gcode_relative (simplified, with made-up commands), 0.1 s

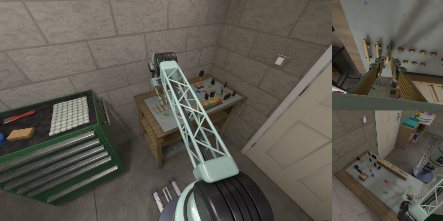R 877 -248 75, -57 0 -82, 0 -100 0, 26. Base. Camera 52 171 860, 63 -34 -70, -48 -88 0

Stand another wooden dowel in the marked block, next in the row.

G91 G1 X0.3 Y-0.2 Z-8.1 A0.0 B0.0 C0.3 S25.8
